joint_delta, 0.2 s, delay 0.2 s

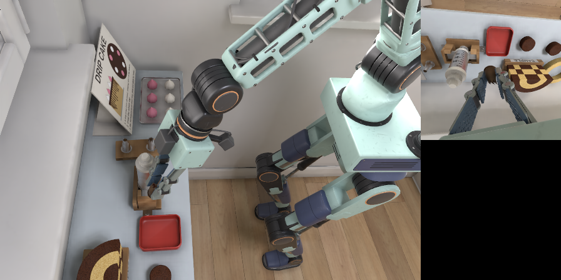R joints -30 28 -8 102 5 29 0, 577 233 178, 35 12 -93, -35 94 0, 22. Torso joints 360. Camera 557 578 816, -13 -58 -80, -99 7 11

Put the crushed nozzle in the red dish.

R499586538516503395483496
